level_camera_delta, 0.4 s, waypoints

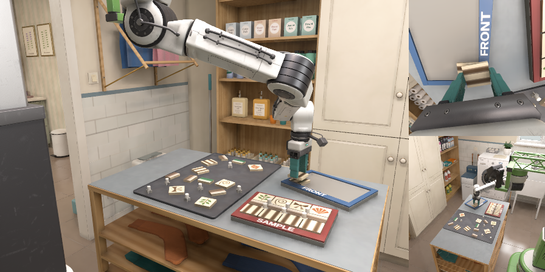R 338 405 1054, 0 100 0, -68 0 -73, 55. Base. Camera 472, 0 24 97, 100 2 0

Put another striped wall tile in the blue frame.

R550515475500520499495 B500500500
